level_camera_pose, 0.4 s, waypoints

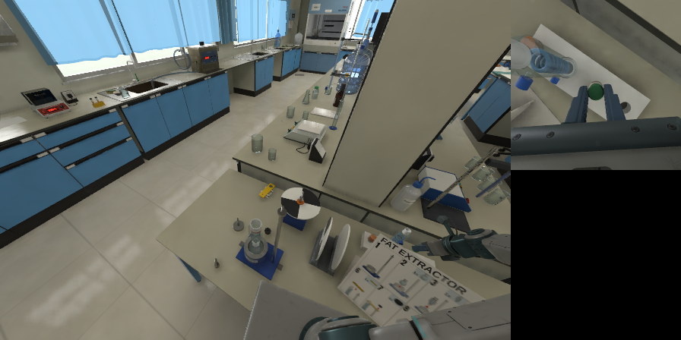R 680 713 306, -5 94 35, 99 0 15, 21. Base. Camera 843, 0 67 74, 100 0 0
R670678326495594535599500515021 B500500500

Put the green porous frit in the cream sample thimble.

R670685327495594535599499515018
